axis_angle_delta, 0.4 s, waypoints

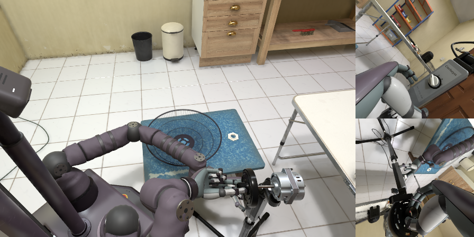R 300 -476 797, 62 -78 -1, 55 45 -70, 23, tips 16 20 140, 24 57 140, 7 59 140, -10 36 57, -23 35 52. L 427 -507 544, -43 -90 0, -90 43 0, 71, tips 15 1 139, 24 -85 140, 6 -85 141, -9 -32 70, -22 -32 63. Camera -80 -558 1406, 57 45 -69, 61 -79 -2

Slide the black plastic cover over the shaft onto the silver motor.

right position: 3.4 -4.1 0.0; rotation: -0.83 -0.36 0.43 0.2; gripper: 0.8; thumb: -0.1 1.4 -0.3; index: -0.1 -0.4 -0.1; middle: -0.1 -1.0 -0.5; ring: 0.0 0.0 0.0; little: 0.0 0.0 0.0
left position: -0.9 -2.0 -0.1; rotation: -0.11 0.30 0.95 0.1; gripper: 5.8; thumb: -0.1 -0.6 0.0; index: 0.0 0.8 0.0; middle: 0.0 0.8 0.0; ring: 0.0 0.0 0.0; little: 0.0 0.0 0.0
